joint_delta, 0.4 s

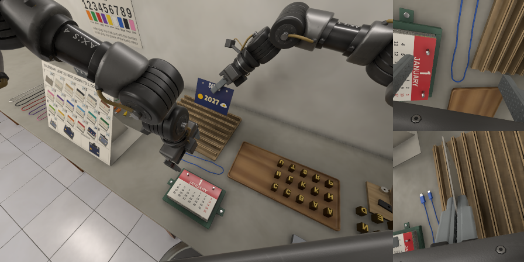R joints 102 35 -97 89 -52 20 -73, 630 -134 222, 18 58 -79, 75 -60 -27, 1. L joints 118 0 -113 124 -54 -6 86, 414 -10 147, 23 -18 -96, 76 -57 29, 110. Torso joints 742. Base. Head -6 50. Camera 128 -9 584, 64 -7 -76, -11 -99 0

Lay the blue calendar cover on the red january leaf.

R440478546466525596569499 L507600493479546367374500 T499 B500500500 E500500
